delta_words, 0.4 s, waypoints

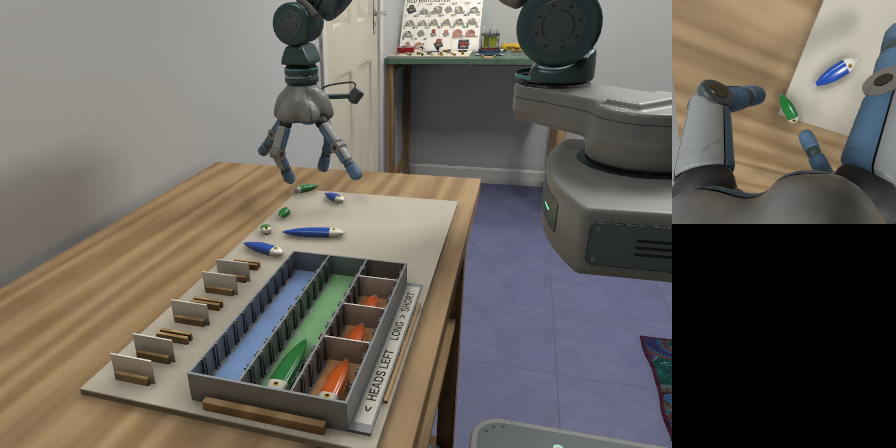R -67 319 1014, 0 100 0, -68 0 -73, 66, tips 0 -43 158, 124 0 138, 0 43 158, -124 0 138. Base. Camera 370, -1 39 92, 100 4 0

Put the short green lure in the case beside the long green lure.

R right 2 down 4 away 3 cw 18 close 1t500500500i499500501m500499500r500500500 B500500500
